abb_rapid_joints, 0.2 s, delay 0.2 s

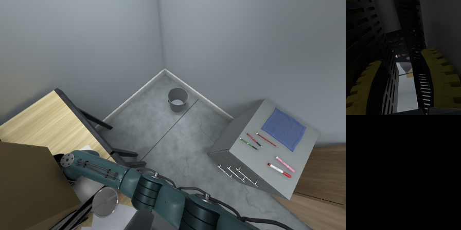R joints -16 43 4 43 89 -66 1, 552 373 161, 14 99 0, 0 0 -100, 48. Torso joints 248. Base. Camera 231 -47 660, 20 -30 -93, -83 -55 0
MoveAbsJ [-15.5,43.3,4.5,43.2,89.4,-66.4,1.2], vmax, fine, tool0;
g_MoveTo 48.1;
Set_torso [248.4];
Set_base [0.0,0.0,0.0];

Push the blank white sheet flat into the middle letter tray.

MoveAbsJ [-15.5,43.2,4.6,43.3,89.3,-66.4,1.4], vmax, fine, tool0;
g_MoveTo 50.9;
Set_base [0.1,0.2,0.0];
